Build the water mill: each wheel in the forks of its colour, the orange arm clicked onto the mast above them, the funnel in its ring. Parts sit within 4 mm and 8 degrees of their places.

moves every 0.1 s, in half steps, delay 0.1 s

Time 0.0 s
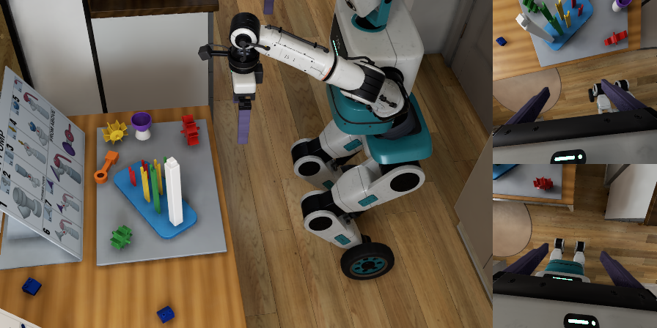C549 R525746615500600500492500600128e565715668 L508765513500600500492500600128e577729511

hold
B502500505
B508500519
B515500537
L500502497 B521501552
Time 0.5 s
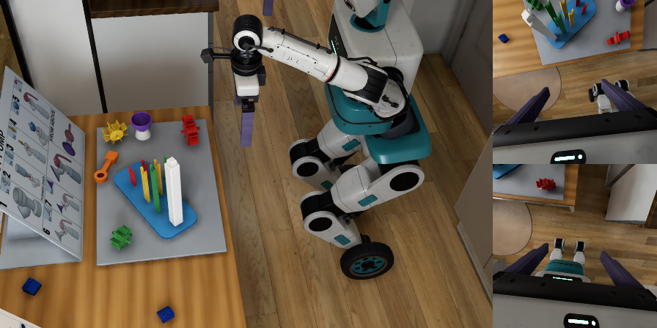C549 R524746613500600500489500599128e563715667 L510765511500600500489500599128e578729510

R500500497 L501502496 B524502561
R500500497 L502500497 B525502563
B524501560
B520501550
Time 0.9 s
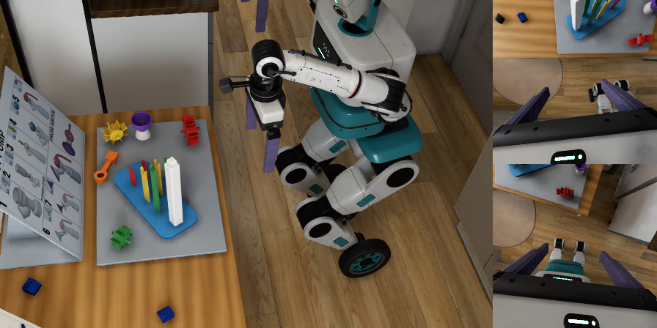C549 R515746592500600500470500595128e545715654 L522765489500600500470500595128e587729502

B514500536
L499500502 B507500518
B504500508
R500500503 L498498503 B507500513
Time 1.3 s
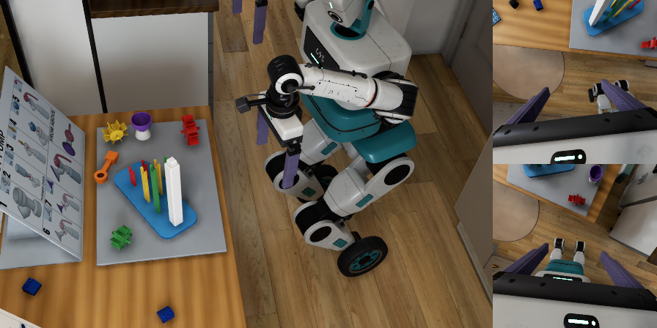C549 R513746582500600500461500592128e535715645 L528765480500600500461500592128e594729499

B514501526
L500502497 B522501540
B529501551
L501502498 B535502560
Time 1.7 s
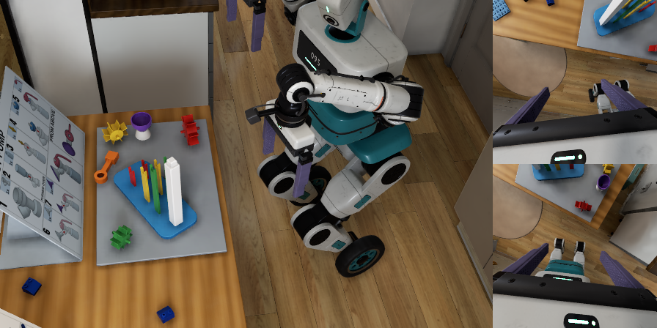C549 R509746572500600500453500588128e527715638 L534765471500600500453500588128e597729496

B539502567
R501500496 L502502497 B541503572
R501500498 B542503575
B542503575
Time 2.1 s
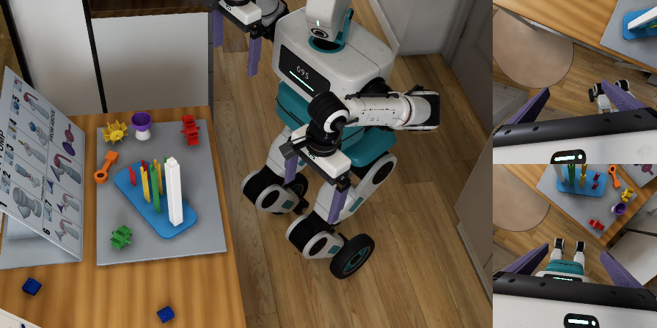C549 R504746545500600500436500577128e509715614 L550765452500600500436500577128e605729490

B541503573
B539503569
B535502562
B530501553
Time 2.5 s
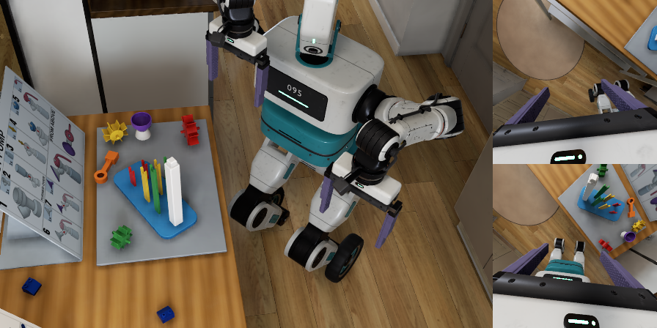C549 R506746517500600500421500561128e495715585 L570765436500600500421500561128e617729485

L499498502 B524501543
B517501532
L499500502 B510500519
hold
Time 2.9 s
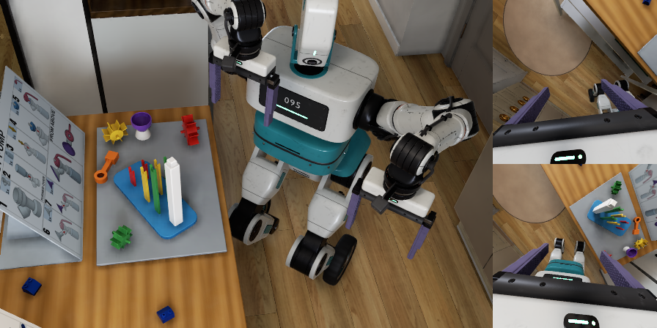C549 R509746503500600500414500552128e490715566 L582765429500600500414500552128e624729483

R498498503 L496498502
hold
hold
hold
